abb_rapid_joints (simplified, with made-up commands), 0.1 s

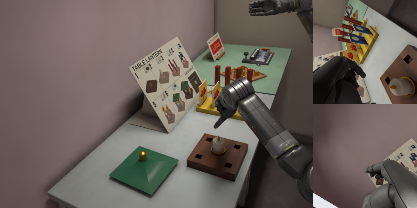R joints 39 55 7 114 -83 54 -101, 442 -251 492, 16 99 3, 99 -17 3, 96, tips 15 -12 123, 21 106 124, 4 106 125, -13 107 122, -28 104 102. L joints 49 51 -31 103 88 -76 -66, 495 225 186, 48 -3 -88, 5 100 0, 38, tips 15 -10 124, 15 -83 125, 7 -44 74, -10 -40 66, -22 -39 59. Torso joints 381. Base. Camera 288 1020 725, 44 -75 -49, -88 -46 -9
T_ROB_R: MoveAbsJ [38.6,55.5,6.6,114.3,-83.4,53.7,-101.0], v10, fine, tool0;
T_ROB_R: g_MoveTo 96.0;
T_ROB_R: Set_thumb [14.9,-12.0,123.1];
T_ROB_R: Set_index [21.1,105.6,124.2];
T_ROB_R: Set_middle [3.9,106.3,125.3];
T_ROB_R: Set_ring [-12.5,106.7,121.6];
T_ROB_R: Set_little [-28.1,104.4,102.2];
T_ROB_L: MoveAbsJ [48.6,50.7,-30.6,103.4,87.8,-76.2,-66.1], v10, fine, tool0;
T_ROB_L: g_MoveTo 38.1;
T_ROB_L: Set_thumb [14.7,-10.1,124.5];
T_ROB_L: Set_index [14.9,-82.9,125.3];
T_ROB_L: Set_middle [6.5,-43.5,73.8];
T_ROB_L: Set_ring [-10.0,-40.3,66.1];
T_ROB_L: Set_little [-21.7,-39.4,59.3];
Set_torso [381.4];
Set_base [0.0,0.0,0.0];

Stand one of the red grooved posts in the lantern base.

T_ROB_L: MoveAbsJ [49.5,50.5,-30.5,103.3,88.1,-76.9,-65.6], v80, fine, tool0;
T_ROB_L: g_MoveTo 38.5;
T_ROB_L: Set_thumb [14.6,-10.3,124.5];
T_ROB_L: Set_index [14.8,-82.6,125.3];
T_ROB_L: Set_middle [6.6,-43.5,73.9];
T_ROB_L: Set_ring [-10.1,-40.3,65.5];
T_ROB_L: Set_little [-21.5,-39.4,59.3];
